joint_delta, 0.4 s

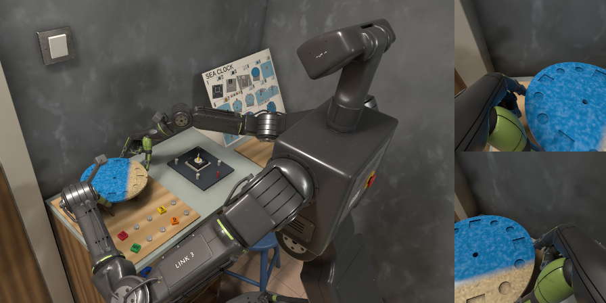R joints 55 5 -54 66 48 -51 45, 598 112 86, -13 56 -82, 98 20 -2, 59, tips 11 -4 124, 13 97 126, 7 44 68, -10 41 60, -21 40 55. L joints 27 51 -25 93 63 -51 40, 560 293 82, 10 -56 -82, -98 -21 3, 65, tips 13 8 124, 14 -101 125, 6 -44 74, -10 -40 66, -21 -39 60. Torso joints 445. Base. Camera -164 679 864, 45 -65 -61, -77 -63 9

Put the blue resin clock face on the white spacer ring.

R410623530759354404714485t504507502i502495501m500500499r500501499l500500500 L570440453488546449413485t508496501i502503501m500500501r500500501l500500500 B500500500
